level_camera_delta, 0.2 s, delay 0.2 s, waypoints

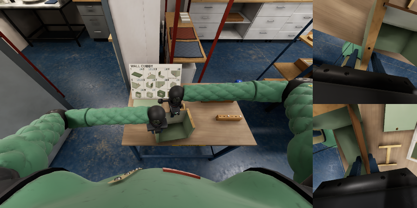R 102 695 407, -3 100 0, -16 0 99, 22. L 3 704 289, 1 100 0, 99 -1 15, 40. Base. Head 0 54. Camera 859, 0 82 57, 100 0 0

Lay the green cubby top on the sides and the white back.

R500495500500500500500 L500495499500500500500 B500500500
